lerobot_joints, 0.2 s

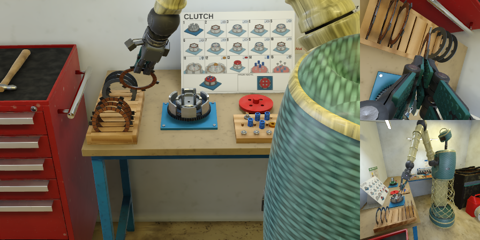R joints 148 15 -24 117 22 6 -75, 692 -571 226, 46 -31 -83, 29 -83 47, 3. Torso joints 726. Base. Camera 103 688 895, 30 -80 -53, -94 -34 -3
{"j1.pos": 147.8, "j2.pos": 15.1, "j3.pos": -24.2, "j4.pos": 117.0, "j5.pos": 21.8, "j6.pos": 6.1, "j7.pos": -74.6, "grip.pos": 2, "t1.pos": 725.6, "forward.pos": 0.0, "left.pos": 0.0, "turn_left.pos": 0.0}

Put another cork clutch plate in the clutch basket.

{"j1.pos": 148.9, "j2.pos": 19.8, "j3.pos": -23.5, "j4.pos": 123.2, "j5.pos": 16.9, "j6.pos": 22.5, "j7.pos": -76.4, "grip.pos": 0, "t1.pos": 725.6, "forward.pos": 0.0, "left.pos": 0.0, "turn_left.pos": 0.0}
